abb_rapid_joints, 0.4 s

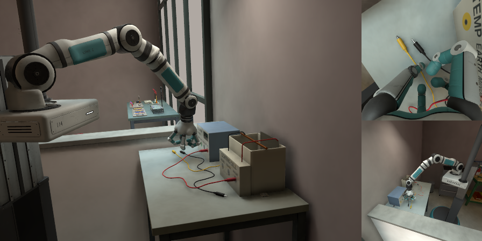R joints -52 66 70 -159 -43 -90, 420 560 43, -16 18 -97, 58 -78 -24, 20, tips 0 0 147, 26 -9 108, 16 22 108, -16 22 108, -26 -9 108. Torso joints 843. Base. Camera 649 -776 464, -17 96 -20, 99 16 -5
MoveAbsJ [-52.0,66.5,69.8,-159.3,-42.6,-89.8], vmax, fine, tool0;
g_MoveTo 20.2;
Set_thumb [0.0,0.0,146.7];
Set_index [25.5,-8.5,107.9];
Set_middle [15.9,22.0,108.4];
Set_ring [-16.0,22.0,108.3];
Set_little [-25.7,-8.6,108.0];
Set_torso [842.7];
Set_base [0.0,0.0,0.0];

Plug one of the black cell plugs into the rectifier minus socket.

MoveAbsJ [-52.5,68.0,67.9,-159.5,-42.4,-90.0], vmax, fine, tool0;
g_MoveTo 20.7;
Set_thumb [0.0,0.3,146.1];
Set_index [26.1,-8.8,107.6];
Set_middle [15.8,22.0,108.3];
Set_ring [-15.9,22.0,108.2];
Set_little [-26.3,-8.4,108.1];
